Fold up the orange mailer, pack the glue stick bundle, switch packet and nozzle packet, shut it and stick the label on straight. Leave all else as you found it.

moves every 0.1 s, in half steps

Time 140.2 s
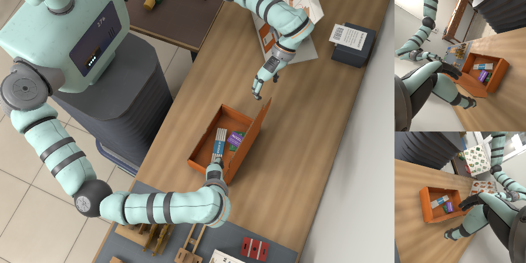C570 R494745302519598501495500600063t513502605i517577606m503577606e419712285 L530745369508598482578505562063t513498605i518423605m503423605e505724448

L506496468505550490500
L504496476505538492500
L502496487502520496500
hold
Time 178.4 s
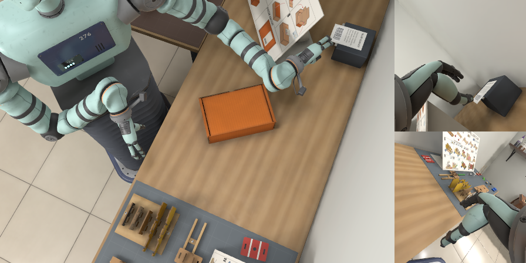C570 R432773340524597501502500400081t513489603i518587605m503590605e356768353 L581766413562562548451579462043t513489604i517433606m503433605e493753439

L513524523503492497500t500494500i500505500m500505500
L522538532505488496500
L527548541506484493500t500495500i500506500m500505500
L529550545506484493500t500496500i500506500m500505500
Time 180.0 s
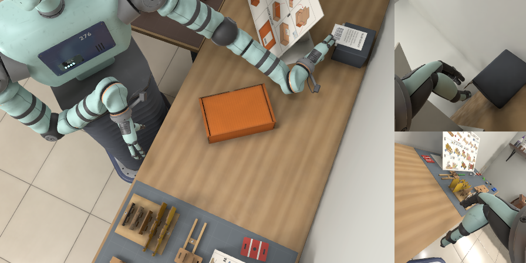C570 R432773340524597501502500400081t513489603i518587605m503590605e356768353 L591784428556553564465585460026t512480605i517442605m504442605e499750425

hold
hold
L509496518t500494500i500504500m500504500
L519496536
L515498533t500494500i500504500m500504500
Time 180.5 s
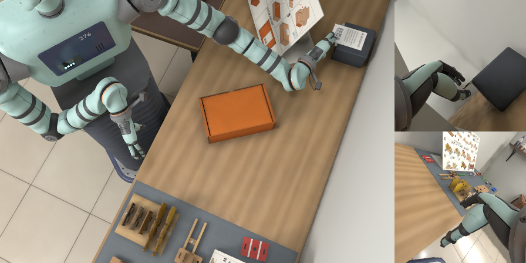C570 R432773340524597501502500400081t513489603i518587605m503590605e356768353 L594784432556553564465585460020t512476605i517444605m504444605e501748425

L510496524t500495500i500504500m500504500
Lt500495500i500504500m500504500
Lt500495500i500504500m500504500
L496496501t500495500i500505500m500504500
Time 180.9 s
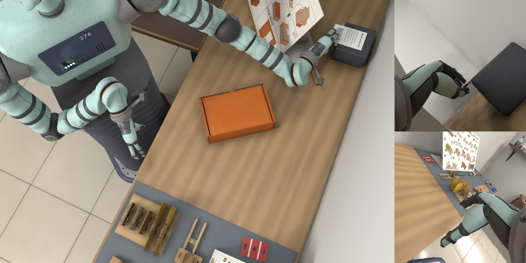C570 R432773340524597501502500400081t513489603i518587605m503590605e356768353 L595784435556553564465585460009t513471605i517449605m504449605e502747426

Lt500495500i500505500m500504500
Lt500495500i500505500m500504500
Lt500495500i500505500m500505500
Li500501500m500505500
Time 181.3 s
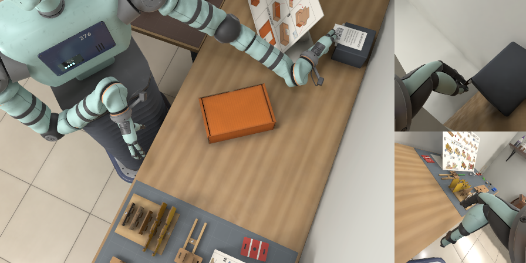C570 R432773340524597501502500400081t513489603i518587605m503590605e356768353 L595784435556553564465585460000t512466605i517453606m504453605e502747426

Lt500500499m500505500
Lt501494498i500505498m500501499
Lt501489496i500509497m500502498
L498494501t501484494i499511496m500503497
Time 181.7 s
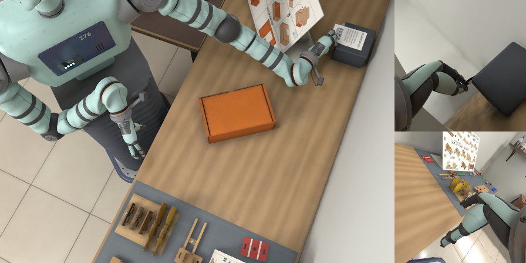C570 R432773340524597501502500400081t513489603i518587605m503590605e356768353 L595784435556553564465585460000t513465605i518453606m503454605e502747426

L498486501t501486494
L497474503t501487495m500504498
L494464502
L492458501
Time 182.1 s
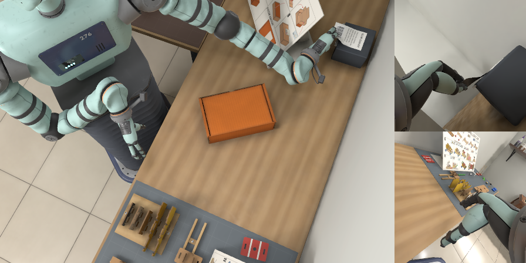C570 R432773340524597501502500400081t513489603i518587605m503590605e356768353 L595780435556553564465585460000t512463604i517454605m503454605e501748430

L488456498i500510496
L490456496e500496522
L491460493e500496517
L491466495e500500511
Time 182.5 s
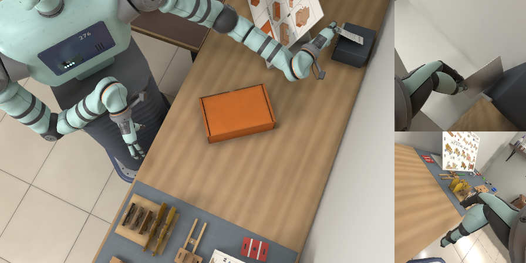C570 R432773340524597501502500400081t513489603i518587605m503590605e356768353 L593772434556553563465585460000t512463604i517454605m503454605e499748436

L494478496e500500506
hold
hold
R502496495498492501500t500503501i500498500m500498500 L491482484
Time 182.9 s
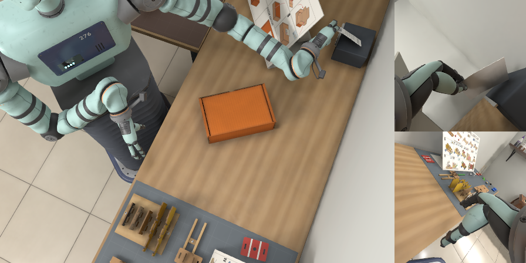C570 R432773340524597501502500400081t513489603i518587605m503590605e356768353 L593770434556553564465585460000t512463604i517454605m503454605e499748437

R509494490497482503500t500508501i500492500m500492500 L481468463
R513492484497472503500t500512501i500490500m500489500 L466466442500504500500
R515490479497466503500t500511500i500492499m500487500 L452472429500508500500
R517490478495464504500t499512500i500492499m500487500e503474417 L439478423501512497500
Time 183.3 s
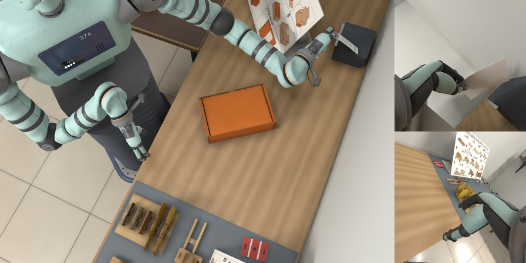C570 R435772337521598502521498402066t513499604i517576605m503580605e357765342 L586764422558554562463584461000t512463604i517454605m503454605e496751435

R518490480495464504500t499513500i500489500m500488500e504468412 L429486425501516497500
R518490480495464504500t500513500i500489500m500488500 L421492433499518498500
R520490479498462505500t501511500i500494500m500497500 L414496442497520497500e458526515
R520490479498462505500t501500500i500499500m500499500 L406500454497522497500t501489496m501505498e455522527
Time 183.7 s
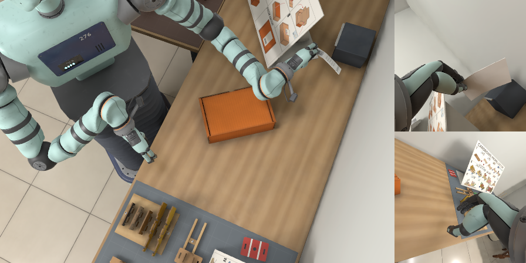C570 R439771332516599504548496412040t513513604i517565605m503566605e357758324 L570762406566553552460585465000t512463604i517454605m503454605e487757436

R518488480495464504500t500502500i500498500m500497500 L401504462495524498500e449522534
R517488478495464504500t500513498i500489498m500494499 L399504467494526496500e447518534
R517490478497462503500t499501500i500498500m500498500 L399504467493526494500e447516534
R518490480497462503500t500506500i500496500m500498500 L399506467493524494500e449512529
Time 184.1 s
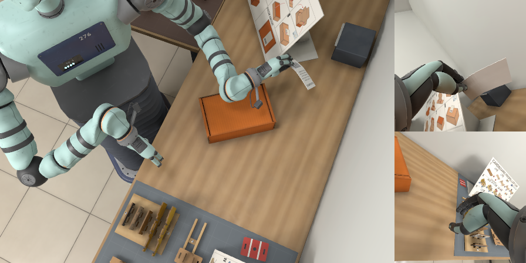C570 R444769327511599505570495429028t513520604i517559604m503563604e358747310 L549763398577553536455584470000t512463604i517455605m504454605e476761444

R520490479495464504500t500495501i500505501m500500501 L399508469494524496500e453508528
R520490479495464504500 L397506470494526496500e457506526
R518490480497464503500 L397506470494526496500e460506525
R517490478497464503500 L399506469493526494500e463504519
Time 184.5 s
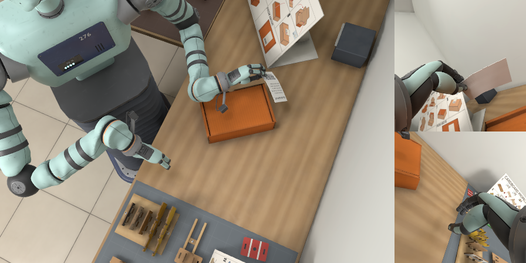C570 R448768323506600503587496451034t513516605i517563605m503563605e358738302 L527765390583553518452584475000t512463604i517455605m504454605e466763450

R520490479496464506500 L399506469493524494500e465502516
R520490479496464506500 L399506469494526496500e468502511
R518490480495464504500 L405508472494526496500e471502509
R515490483496470501500 L419506476494520496500e478502504
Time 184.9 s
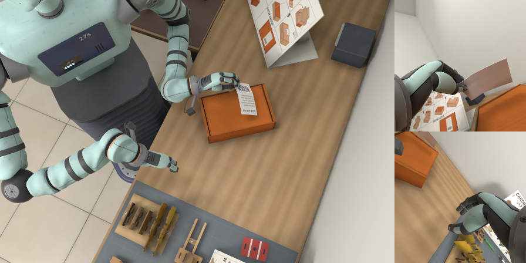C570 R453766318501600501597499478035t513516605i517564605m503563605e360730297 L506766383587550499451585480000t512463604i517455605m504454605e459763453

R511492489498478501500 L439504482497516497500
R505496496498488501500 L466502490
hold
R500496500500500500500
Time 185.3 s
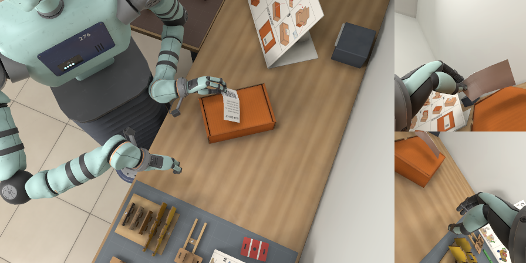C570 R454765316500600500599500488035t513516605i517564605m503563605e361728296 L497767380587549493451585482000t512463604i517455605m504454605e456764453

hold
hold
hold
hold
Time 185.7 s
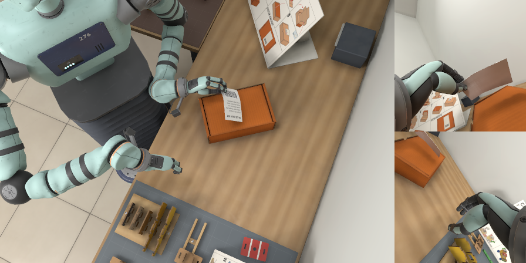C570 R454765316500600500599500488035t513516605i517564605m503563605e361727296 L497767380587549493451585482000t512463604i517455605m504454605e456764453

hold
Lm500506497
hold
hold
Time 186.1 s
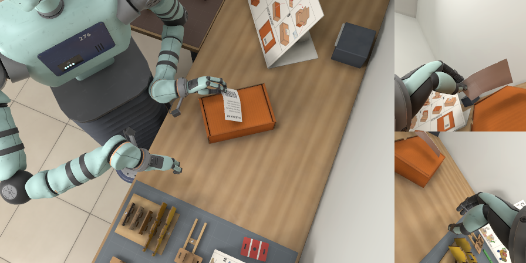C570 R454765316500600500599500488035t513516605i517564605m503563605e361727296 L497767380587549493451585482000t512463604i517455605m504455605e456764453

L500498500
L499498496500502500500 B500500502
L497498493500504500500 B500500506
L496498489500504500500 B500500509
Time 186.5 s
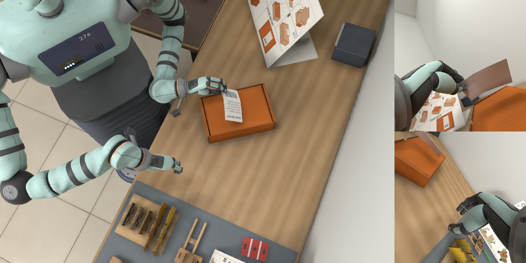C570 R455765316500600500599500488035t513516605i517564605m503563605e362727295 L498767380587549492451585482000t512463604i517455605m504455605e456764453

R499498503 L494498485500504500500 B500500511
L493498481500506500500 B500500514
L493498477500508500500 B500500516
L493496475500508500500 B500500518
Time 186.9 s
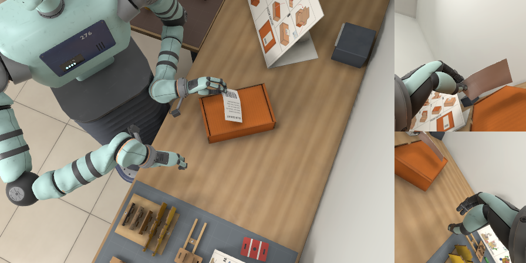C570 R459765319500600500600500493035t513516605i517564605m503563605e366728294 L498767379587549492451585482000t512463604i517455605m504455605e456765454

L493496473498508501500 B500500520
L491498472498508501500 B499500521
L491498471500508500500 B499500521
L492496471500510500500 B500500522
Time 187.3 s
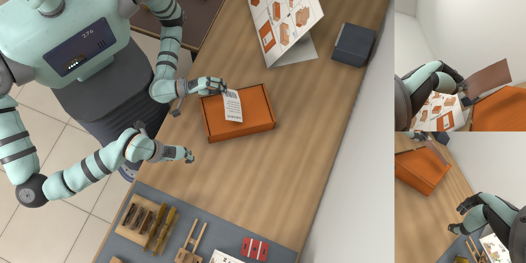C570 R464765324500600500600500499035t513516605i517564605m503563605e373728293 L497767380587549492451585482000t512463604i517455605m504455605e454766454

L491498469500510500500e519502478 B500500523
L492498467500510500500 B500500523
L491496469500508500500 B500500521
L492498473500508500500 B500500520
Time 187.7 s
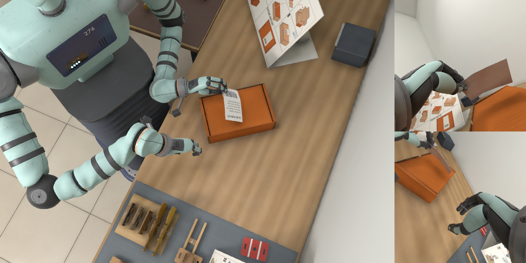C570 R469766329500600500600500506035t513516605i517564605m503563605e381728293 L498767380587549492451585482000t512463604i517455605m504455605e453766454

L493498475500508500500 B500500519
L492496477500508500500 B500500518
L492496479500506500500 B500500516
L495498483500506500500 B500500513
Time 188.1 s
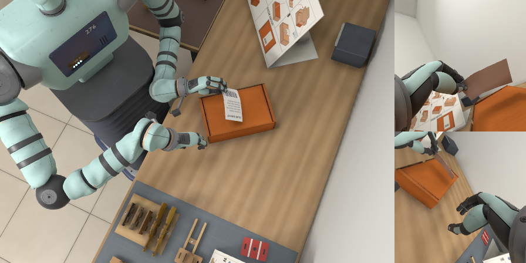C570 R473765334500600500599500511035t513516605i517564605m503563605e387728292 L498767380587549493451585482000t512463604i517455605m504455605e452767454

L496498486 B500500510
L497496490498504500500 B500500508
L497496494 B499500505
hold
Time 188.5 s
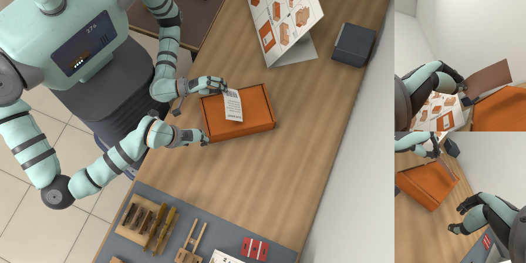C570 R475766336500600500599500514035t513516605i517564605m503563605e389728292 L498767380587549492450585482000t512463604i517455605m504455605e451767454

hold
hold
L498498500t502490496m500506496
hold
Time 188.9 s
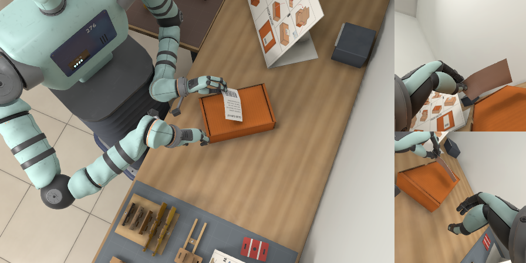C570 R474765336500600500599500514035t513516605i517564605m503563605e389728292 L498767380587549492450585482000t512463604i517455605m503455605e451767454

hold
R507500505 L498506502
R515502508500502500500 L498516502498498500500
R528506513500504500500 L498520500
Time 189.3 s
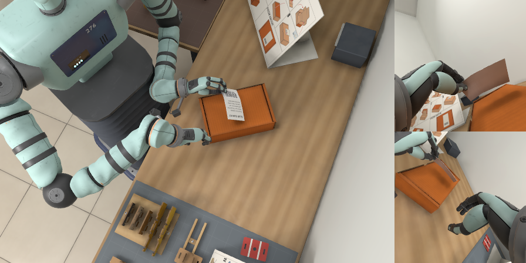C570 R476766337500600500599500513035t513516605i517564605m503563605e391728293 L498769380587549492451585481000t513463604i517455605m503455604e450767454

R538510516500506500500 L498520500498498500500
R545512519500506500500 L498522500
R549514522500506498500 L496520500
R551514522500508498500 L492518501504502500500
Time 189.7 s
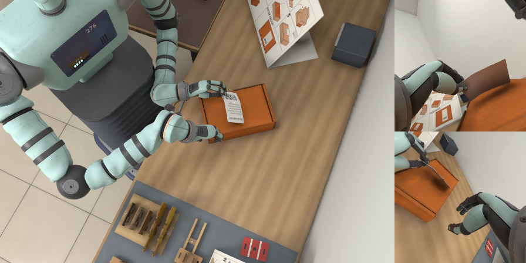C570 R486769341500600500600500509035t513516605i517564605m503563605e400729300 L497774380587549493451585480000t513463604i517455605m503455604e448768453

R549512522500508500500 L490518499508504499500
R549512522498506500500 L488518499512508501500
R549512522498506498500 L488518499516510502500
R547512520500506498500 L490518499520508502500
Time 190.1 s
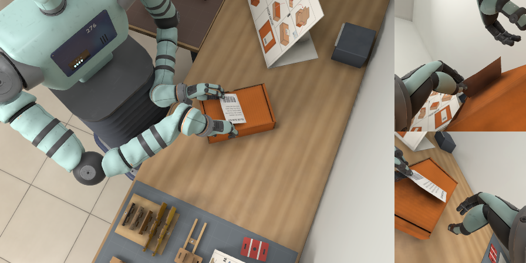C570 R496773345499600500600501504035t513516605i517564605m503563605e409729309 L495778380587549493450586488000t513463604i517455605m503455604e449767455

R542510517500506498500 L492516499520506502500
R532506512 L492512497516504502500
R519504508500504498500 L494508497512504501500t501489496m501504498e514498498
R509500505 L496502498508502501500
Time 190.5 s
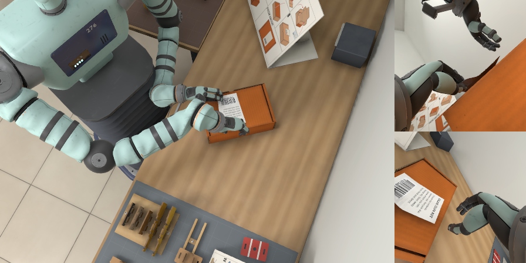C570 R505775348499600500600501500035t513516605i517564605m503563605e415728316 L494782380586551496449586503000t513463604i517455605m503455604e451767456

hold
hold
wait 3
R498496498
hold
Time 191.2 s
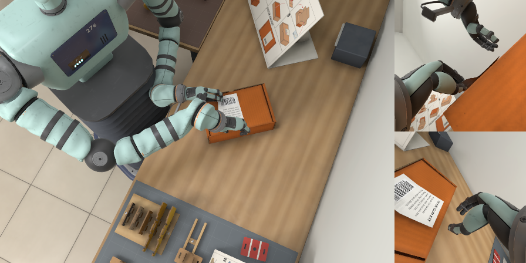C570 R506775348500600500600500500035t513516605i517564605m503563605e415728317 L494783380586552497448586504000t513463604i517455605m504455604e451767456

hold
hold
R496500519 L498498502500502500500
R495506539 L500498502
R497510557 L500496504500504498500
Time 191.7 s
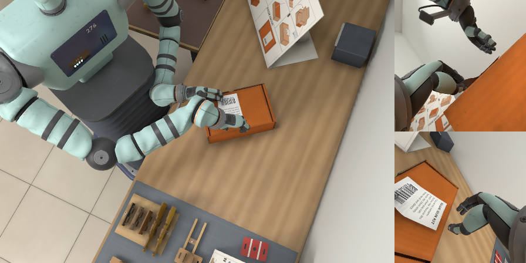C570 R505776352500600500600500500035t513516605i517564605m503563605e416729319 L494783380585552496448586505000t513463604i517455605m504455604e452767456

R497514561 L500496504
R495520545 L500498502500502500500
R495524523e505500511
R497524506e506492501
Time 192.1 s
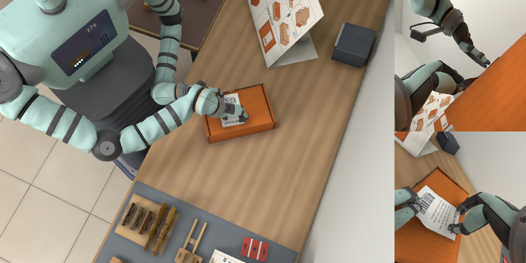C570 R505780361500600500600500500035t513516605i517564605m503563605e418730324 L494783380586551494449586506000t513463604i517455605m504455604e453766457

R498520498e504494502
R498510500e502498502
hold
Rm500501501
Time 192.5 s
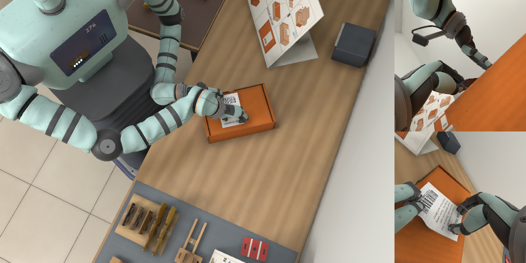C570 R505783362500600500600500500035t513516605i517564605m503563605e418729324 L494783380586551494449586506000t513463604i517455605m504455604e453766457

hold
Rt500499500 Lt500492497i500507497m500503498
Ri501500500m500502501 Lt500497499i500502499m500501499
Lt500501500i500499500m500499500
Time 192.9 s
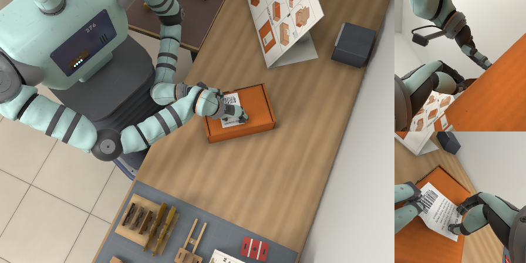C570 R505783362500600500600500500035t513515605i517563605m503563605e418729324 L494783380586551494449586506000t512463604i517455605m504455604e453766457

Lt500502500i500499500m500499500
Lt500502500i500498500m500498500
Lt500503500i500497500m500497500
Rm500503501 Lt500508500i500494500m500494500
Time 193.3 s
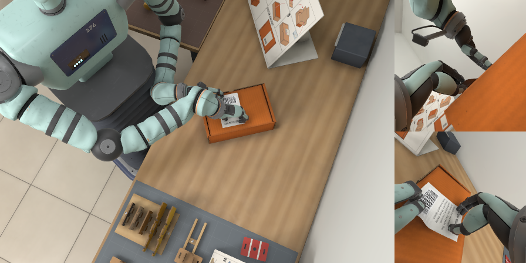C570 R505783362500600500600500500035t513515604i518563605m503563605e419729324 L494783380586551494449586506000t512466604i517453605m504453604e453766457

Lt500512500i500494500m500493501
Lt500512500i500495500m500495501
Rm501503502 Lt500511500
Lt500511500
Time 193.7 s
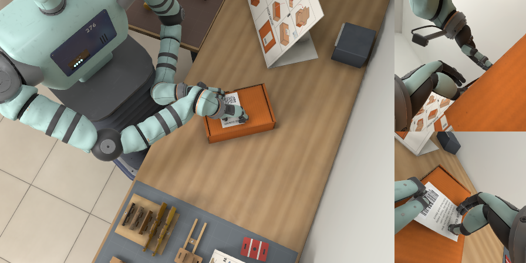C570 R505783362500600500600500500035t512515604i518563605m503563605e419729324 L495782380586551494449586506012t513471603i517447605m504446605e453766457

Lt500512501
Ri499500500m500504502
Lt500512502
Lt500512502
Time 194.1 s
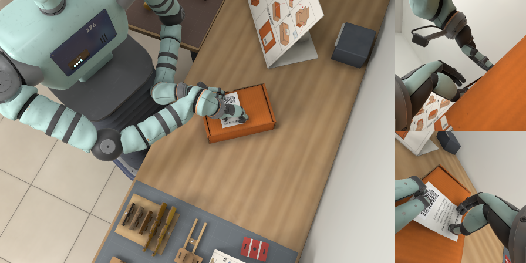C570 R505783362500600500600500500035t512515604i518563605m504563605e418729324 L495782380586551494449586505014t513473603i517446605m504446605e453766457

L496498500t500513503
Rm500505502 Lt500513503
Ri500501501 L496496500t500513502
L498496500t500513502
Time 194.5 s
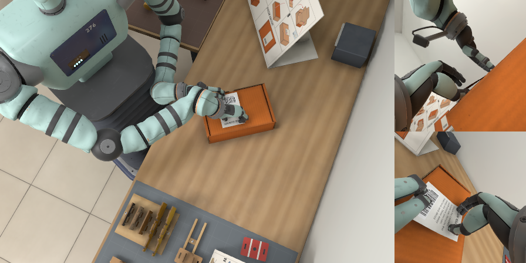C570 R505783362500600500600500500035t512515604i517563605m504563605e419729324 L494781380586551494449586505017t513475604i517446605m504446605e453766457

L498496500
Rm500505502 L498496498
Rm500505502 Lt500509501
L498498500t500508501
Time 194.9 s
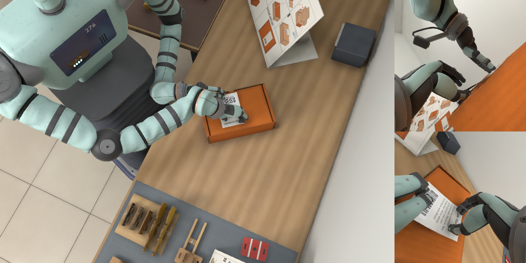C570 R505783362501600500600499500036t513515604i517563606m504563605e418729324 L494781380586551494449586506020t513479605i517446605m504446605e453766457

Rt500501500i500501500m500506502 Lt500507501
Lt500506501
L496500500t500505501
L487496508t500504501
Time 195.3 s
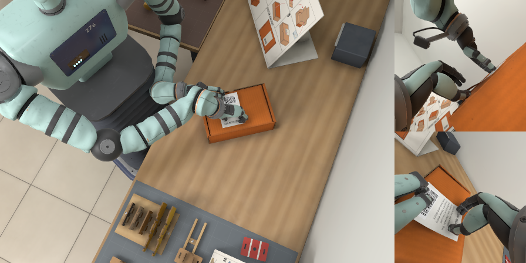C570 R505783362501600500600499500036t513515604i517563606m504563605e418729324 L494780380586551494449586506020t513479605i517446605m504446605e453766457

Ri501501499 L478492517t500503501
L476490531t499501500
L479492545t500496499
Ri500499500 L496492567500506500500t500494499e510472569
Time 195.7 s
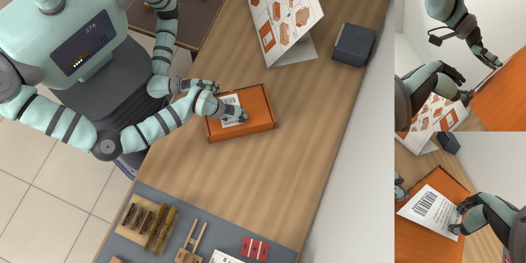C570 R505783362501600500600499500036t513515604i518564605m504563605e418729324 L490779385585552494449586506023t513482606i517446605m504446605e450765464

R498506498m500507502 L515494587500512500500e529452593
R496496502 L532494595500516498500t500496499e541436602
R493484511 L541494590500518498500e544424595
R488484536m499504501e510484503 L535494572500516500500e537430572
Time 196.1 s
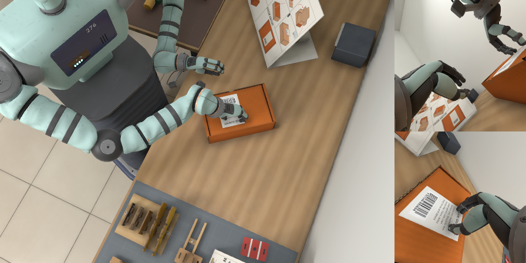C570 R505782363500600500600500500038t513515605i518563605m504569607e418729324 L496778406584552484450586512017t513476604i517446605m504446605e459751485

R483492558m500497499e520474512 L523494554500510500500e526444549
R485504546m500495498e518482514 L510494529500504498500
R492512519m500495498e509490511
R495514505m500497499e505494505
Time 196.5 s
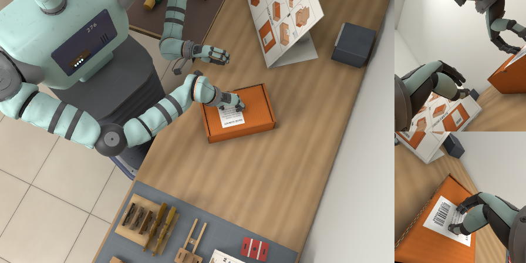C570 R503783372500600500600500500036t513516604i518563605m503565605e422725326 L499778413583551479451586514016t513475604i517446605m504446605e462744492

R496508500e504492503 L498498498
R496506500t500499500e502496502
Rt500499500e502498502
R497494504m501498501e506488499
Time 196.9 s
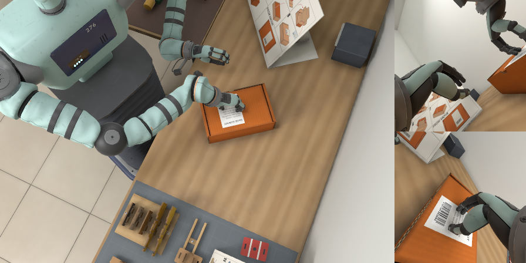C570 R503784372500600500600500500036t512516604i518563605m503565605e423724326 L499778413583551480451586514016t513475604i517446605m504446605e462744492

R495484511i500501500e512474499
R492484531e517470510
R486492550e515486524
R487502540
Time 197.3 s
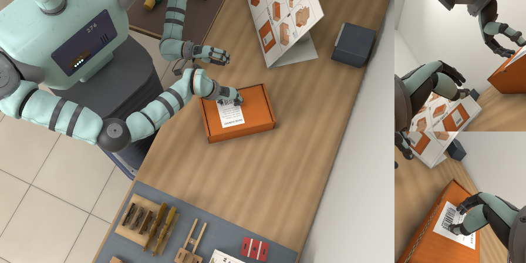C570 R501782378500600500600500500036t512515604i518564605m504563606e425719328 L499778413583551480451586514016t513475604i517446605m504446605e462744492

R492510519m499500500
R497514506
R498510500
R498508498m500501500
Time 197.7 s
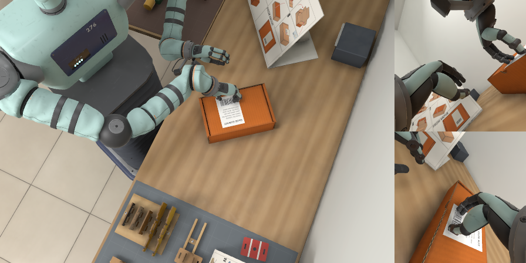C570 R501784381500600500600500500035t512515604i518564605m503562605e426721330 L499778413583551480451586514016t513475604i517446605m504446605e462744492

hold
Rm500502501
hold
Ri499499500
Ri499499501m500503502
R496502498t500496501i499503501m500506502 Lt500503500i500497500m500497500
